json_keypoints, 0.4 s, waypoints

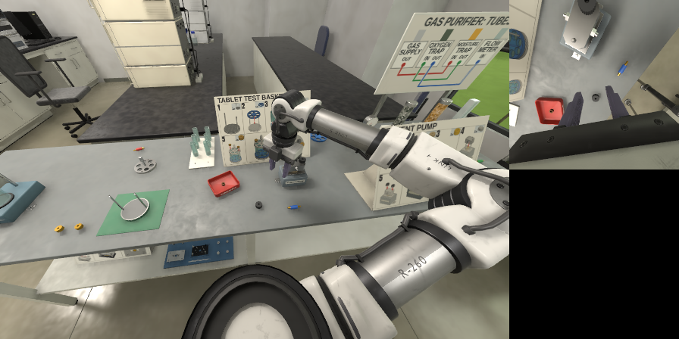R 652 -67 144, 1 0 -100, -64 -77 -1, 42. Base. Camera 250 3 558, 70 2 -72, 3 -100 0
{"arm": {"points": [651.2, -67.0, 264.5, 672.0, -42.8, 144.7, 632.3, -90.8, 144.3]}, "base": [0.0, 0.0, 0.000]}

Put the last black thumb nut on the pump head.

{"arm": {"points": [600.1, -8.7, 234.5, 597.0, 22.6, 114.5, 603.7, -39.4, 114.4]}, "base": [0.0, -0.9, 0.000]}
